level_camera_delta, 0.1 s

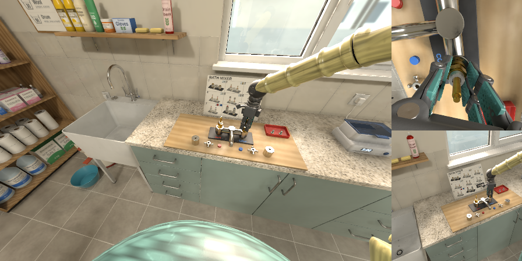R 300 501 603, 0 100 0, 60 0 80, 27. Base. Camera 612, 0 66 75, 100 0 0

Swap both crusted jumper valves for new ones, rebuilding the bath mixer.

R500498499499500499518 B500500500
